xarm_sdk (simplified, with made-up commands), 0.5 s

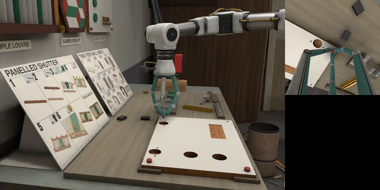R 529 -419 57, 0 0 -100, -45 -89 0, 10, tips 0 -11 199, 10 6 199, -10 5 199. Base. Camera 890 503 360, -28 -93 -23, -96 29 1
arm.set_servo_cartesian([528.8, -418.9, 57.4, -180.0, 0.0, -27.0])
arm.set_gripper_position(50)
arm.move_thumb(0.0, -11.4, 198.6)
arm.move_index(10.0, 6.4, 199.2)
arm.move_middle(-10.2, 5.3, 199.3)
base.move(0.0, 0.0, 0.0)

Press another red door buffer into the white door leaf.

arm.set_servo_cartesian([528.5, -419.0, 47.6, -180.0, 0.0, -27.0])
arm.set_gripper_position(0)
arm.move_thumb(0.0, -7.9, 197.5)
arm.move_index(6.0, 2.4, 197.2)
arm.move_middle(-5.2, 3.3, 197.3)
base.move(0.1, 0.1, 0.0)
